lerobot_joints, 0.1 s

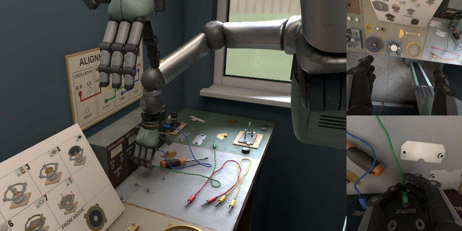R joints 89 19 -116 81 -62 -3 66, 586 -119 51, 10 -1 -99, 5 100 -1, 4, tips 0 -12 145, 23 10 146, 0 10 146, -23 13 147. L joints -10 142 40 117 -78 54 -122, 402 273 494, 0 0 -100, 0 -100 0, 126, tips 0 76 145, 23 -74 147, 0 -74 147, -23 -74 147. Torso joints 840. Base. Camera 139 767 622, 34 -87 -37, -93 -36 0
{"right_j1.pos": 88.8, "right_j2.pos": 19.5, "right_j3.pos": -115.9, "right_j4.pos": 81.5, "right_j5.pos": -61.6, "right_j6.pos": -2.9, "right_j7.pos": 65.8, "right_grip.pos": 3, "right_thumb_x.pos": 0.0, "right_thumb_y.pos": -11.5, "right_thumb_z.pos": 145.3, "right_index_x.pos": 23.0, "right_index_y.pos": 10.3, "right_index_z.pos": 146.4, "right_middle_x.pos": 0.0, "right_middle_y.pos": 10.4, "right_middle_z.pos": 146.4, "right_ring_x.pos": -23.0, "right_ring_y.pos": 13.4, "right_ring_z.pos": 147.0, "left_j1.pos": -9.7, "left_j2.pos": 141.7, "left_j3.pos": 40.4, "left_j4.pos": 117.4, "left_j5.pos": -78.1, "left_j6.pos": 54.0, "left_j7.pos": -122.3, "left_grip.pos": 100, "left_thumb_x.pos": 0.0, "left_thumb_y.pos": 75.7, "left_thumb_z.pos": 144.9, "left_index_x.pos": 23.0, "left_index_y.pos": -74.1, "left_index_z.pos": 146.5, "left_middle_x.pos": 0.0, "left_middle_y.pos": -74.1, "left_middle_z.pos": 146.5, "left_ring_x.pos": -23.0, "left_ring_y.pos": -74.1, "left_ring_z.pos": 146.5, "t1.pos": 840.2, "forward.pos": 0.0, "left.pos": 0.0, "turn_left.pos": 0.0}

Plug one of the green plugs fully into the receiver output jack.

{"right_j1.pos": 88.8, "right_j2.pos": 19.5, "right_j3.pos": -115.9, "right_j4.pos": 81.4, "right_j5.pos": -61.6, "right_j6.pos": -2.8, "right_j7.pos": 65.9, "right_grip.pos": 3, "right_thumb_x.pos": 0.0, "right_thumb_y.pos": -13.6, "right_thumb_z.pos": 145.0, "right_index_x.pos": 23.0, "right_index_y.pos": 5.3, "right_index_z.pos": 146.4, "right_middle_x.pos": 0.0, "right_middle_y.pos": 9.0, "right_middle_z.pos": 146.4, "right_ring_x.pos": -23.0, "right_ring_y.pos": 13.2, "right_ring_z.pos": 146.0, "left_j1.pos": -9.7, "left_j2.pos": 141.7, "left_j3.pos": 40.4, "left_j4.pos": 117.4, "left_j5.pos": -78.1, "left_j6.pos": 54.0, "left_j7.pos": -122.3, "left_grip.pos": 100, "left_thumb_x.pos": 0.0, "left_thumb_y.pos": 75.7, "left_thumb_z.pos": 144.9, "left_index_x.pos": 23.0, "left_index_y.pos": -74.1, "left_index_z.pos": 146.5, "left_middle_x.pos": 0.0, "left_middle_y.pos": -74.1, "left_middle_z.pos": 146.5, "left_ring_x.pos": -23.0, "left_ring_y.pos": -74.1, "left_ring_z.pos": 146.5, "t1.pos": 840.2, "forward.pos": 0.2, "left.pos": -0.1, "turn_left.pos": 0.0}
